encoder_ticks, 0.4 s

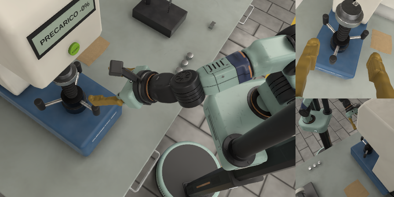R joints -96 27 87 122 -39 -99, 133 461 1214, 48 63 -61, 80 -60 0, 78. Torso joints 863. Camera -152 468 1712, 42 -18 -89, -20 -97 10
955,2352,3036,3431,1600,926,78,863

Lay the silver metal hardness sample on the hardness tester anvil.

done
